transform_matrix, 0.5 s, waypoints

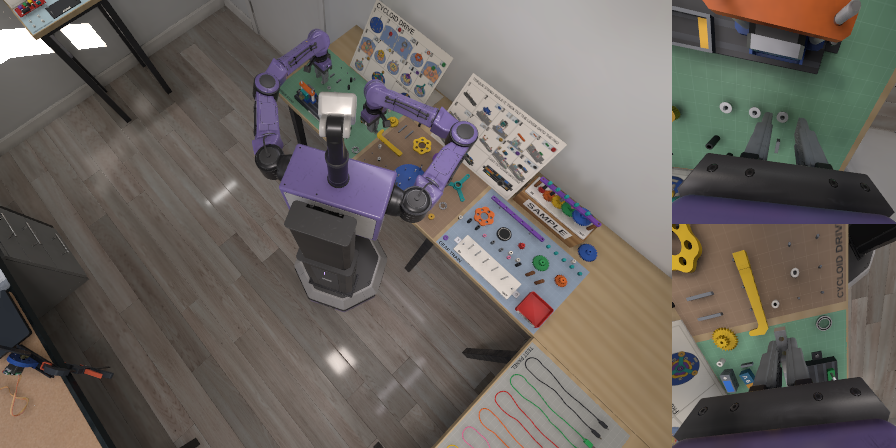R 429 -9 107, -1 -1 -100, -86 52 0, 13. L 652 295 41, 0 0 -100, 47 88 0, 33. Base. Camera -390 -181 1374, 28 13 -95, 33 -94 -4
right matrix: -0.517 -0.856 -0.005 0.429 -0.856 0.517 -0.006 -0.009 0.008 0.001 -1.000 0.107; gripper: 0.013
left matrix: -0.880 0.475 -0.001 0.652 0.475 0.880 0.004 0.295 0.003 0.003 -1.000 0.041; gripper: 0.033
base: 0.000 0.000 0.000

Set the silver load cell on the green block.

right matrix: -0.485 -0.875 0.000 0.437 -0.875 0.485 -0.003 0.135 0.002 -0.001 -1.000 0.096; gripper: 0.007
left matrix: -0.880 0.475 -0.001 0.652 0.475 0.880 0.004 0.294 0.003 0.003 -1.000 0.041
